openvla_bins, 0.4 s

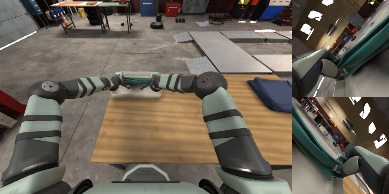R 46 -130 755, 0 17 99, 0 -99 17, 4, tips 14 24 105, 19 41 105, 1 41 107, -11 38 102. L -180 -136 774, 0 16 99, 0 99 -16, 6, tips 13 -25 105, 18 -44 106, 2 -43 106, -10 -40 103. Base. Head 0 50. Camera 1378, 0 -64 -77

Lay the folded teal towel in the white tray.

128 153 138 111 128 128 0 128 128 128 128 128 128 128 128 128 128 128 128 128 151 133 111 128 127 0 128 128 128 128 128 128 128 128 128 128 128 128 128 128 128 128 128
